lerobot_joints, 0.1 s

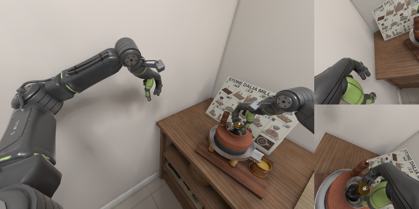R joints 83 27 -73 71 75 -64 7, 635 -88 221, 0 0 -100, 81 59 0, 28, tips 15 25 125, 24 68 126, 6 67 126, -10 40 66, -22 39 60. L joints 93 60 -69 105 75 -84 38, 516 280 327, -1 0 -100, -100 10 1, 40, tips 15 -19 125, 24 -74 125, 6 -74 125, -10 -40 66, -22 -39 59. Torso joints 455. Base. Head 28 36. Camera 102 42 620, 72 38 -58, 47 -89 0
{"right_j1.pos": 83.1, "right_j2.pos": 26.6, "right_j3.pos": -72.8, "right_j4.pos": 71.2, "right_j5.pos": 75.1, "right_j6.pos": -64.1, "right_j7.pos": 7.0, "right_grip.pos": 29, "right_thumb_x.pos": 14.5, "right_thumb_y.pos": 24.7, "right_thumb_z.pos": 125.4, "right_index_x.pos": 24.0, "right_index_y.pos": 68.2, "right_index_z.pos": 125.7, "right_middle_x.pos": 6.3, "right_middle_y.pos": 67.2, "right_middle_z.pos": 125.8, "right_ring_x.pos": -10.0, "right_ring_y.pos": 40.1, "right_ring_z.pos": 65.9, "right_little_x.pos": -21.6, "right_little_y.pos": 39.2, "right_little_z.pos": 59.7, "left_j1.pos": 93.2, "left_j2.pos": 60.5, "left_j3.pos": -69.0, "left_j4.pos": 105.3, "left_j5.pos": 74.7, "left_j6.pos": -83.8, "left_j7.pos": 37.6, "left_grip.pos": 41, "left_thumb_x.pos": 15.2, "left_thumb_y.pos": -19.2, "left_thumb_z.pos": 124.6, "left_index_x.pos": 23.7, "left_index_y.pos": -74.3, "left_index_z.pos": 125.2, "left_middle_x.pos": 6.3, "left_middle_y.pos": -73.7, "left_middle_z.pos": 124.7, "left_ring_x.pos": -9.9, "left_ring_y.pos": -40.2, "left_ring_z.pos": 66.0, "left_little_x.pos": -21.6, "left_little_y.pos": -39.2, "left_little_z.pos": 59.3, "t1.pos": 455.2, "forward.pos": 0.0, "left.pos": 0.0, "turn_left.pos": 0.0, "pan.pos": 27.7, "tilt.pos": 35.6}

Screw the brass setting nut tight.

{"right_j1.pos": 83.1, "right_j2.pos": 26.7, "right_j3.pos": -73.0, "right_j4.pos": 71.7, "right_j5.pos": 74.4, "right_j6.pos": -64.2, "right_j7.pos": 8.2, "right_grip.pos": 13, "right_thumb_x.pos": 15.5, "right_thumb_y.pos": 33.7, "right_thumb_z.pos": 122.4, "right_index_x.pos": 23.1, "right_index_y.pos": 66.2, "right_index_z.pos": 124.7, "right_middle_x.pos": 6.3, "right_middle_y.pos": 66.2, "right_middle_z.pos": 123.8, "right_ring_x.pos": -10.0, "right_ring_y.pos": 40.1, "right_ring_z.pos": 64.9, "right_little_x.pos": -21.2, "right_little_y.pos": 39.3, "right_little_z.pos": 59.4, "left_j1.pos": 93.2, "left_j2.pos": 60.5, "left_j3.pos": -69.0, "left_j4.pos": 105.3, "left_j5.pos": 74.7, "left_j6.pos": -83.8, "left_j7.pos": 37.6, "left_grip.pos": 41, "left_thumb_x.pos": 15.0, "left_thumb_y.pos": -19.1, "left_thumb_z.pos": 124.3, "left_index_x.pos": 23.7, "left_index_y.pos": -74.1, "left_index_z.pos": 125.1, "left_middle_x.pos": 6.3, "left_middle_y.pos": -73.9, "left_middle_z.pos": 124.8, "left_ring_x.pos": -9.9, "left_ring_y.pos": -40.1, "left_ring_z.pos": 66.0, "left_little_x.pos": -21.2, "left_little_y.pos": -39.0, "left_little_z.pos": 59.3, "t1.pos": 455.2, "forward.pos": 0.0, "left.pos": 0.1, "turn_left.pos": 0.0, "pan.pos": 27.7, "tilt.pos": 35.6}
